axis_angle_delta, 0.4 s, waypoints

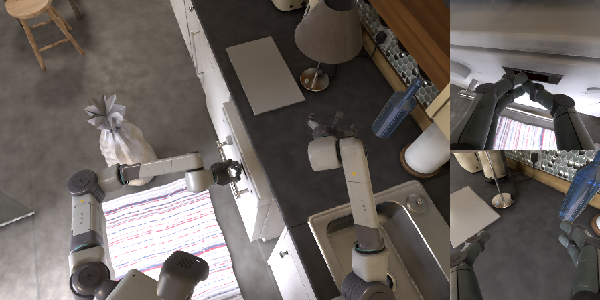R 881 -167 1067, 82 3 -57, 4 -100 0, 108, tips 0 -63 145, 12 62 147, -12 62 147. L 744 89 746, 69 -34 -63, -55 -82 -16, 0, tips 0 3 144, 12 -5 145, -12 -6 146. Camera 226 -138 1991, 41 22 -89, 45 -89 -2

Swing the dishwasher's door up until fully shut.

right position: 0.1 -0.3 -0.1; rotation: 0.71 0.48 -0.52 0.2; gripper: 10.8; thumb: 0.0 0.0 0.0; index: 0.0 0.0 0.0; middle: 0.0 0.0 0.0
left position: -3.7 2.3 1.1; rotation: -0.13 0.77 0.63 1.4; gripper: 11.5; thumb: 0.0 6.8 0.3; index: 0.0 -6.0 0.5; middle: 0.0 -6.1 0.2
